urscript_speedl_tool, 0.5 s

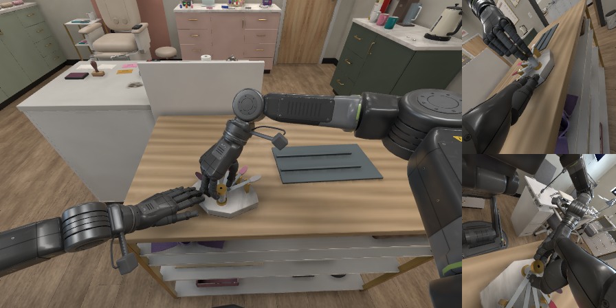R -21 426 304, 0 100 0, -75 1 -66, 31, tips 15 24 124, 24 70 126, 7 70 126, -10 41 66, -21 39 60. L -151 521 252, 13 98 14, -71 20 -68, 30, tips 56 -104 75, 27 -144 97, 4 -153 102, -17 -145 97, -40 -121 87. Camera 518, 0 70 71, 100 -1 0

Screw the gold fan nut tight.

speedl(in_tool([-0.003, 0.004, -0.001, -0.01, -0.01, -2.05]), a=5) # right
rq_move(174) # right
set_thumb([0.000, 0.000, 0.000]) # right
set_index([0.000, 0.000, 0.000]) # right
set_middle([0.000, 0.000, 0.000]) # right
set_ring([0.000, 0.000, 0.000]) # right
set_little([0.000, 0.000, 0.000]) # right
speedl(in_tool([-0.001, 0.001, 0.000, 0.00, 0.00, 0.00]), a=5) # left
rq_move(216) # left
set_thumb([0.000, 0.000, 0.000]) # left
set_index([0.000, 0.000, 0.000]) # left
set_middle([0.000, 0.001, 0.002]) # left
set_ring([0.000, 0.000, 0.000]) # left
set_little([0.000, 0.000, 0.000]) # left
